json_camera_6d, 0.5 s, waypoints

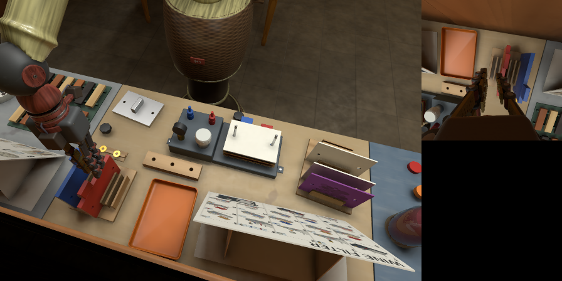R -289 63 618, 5 63 78, -100 -2 8, 19. Base. Camera 785, 2 -50 -87
{"arm": {"position": [-0.289, 0.063, 0.618], "rotation": [-0.062, 0.777, -0.626, -0.997, -0.016, 0.079], "gripper": 0.019}, "base": [0.000, 0.000, 0.000]}

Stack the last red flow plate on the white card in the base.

{"arm": {"position": [-0.330, 0.097, 0.616], "rotation": [-0.275, 0.825, -0.494, -0.962, -0.241, 0.133], "gripper": 0.019}, "base": [0.000, 0.000, 0.000]}
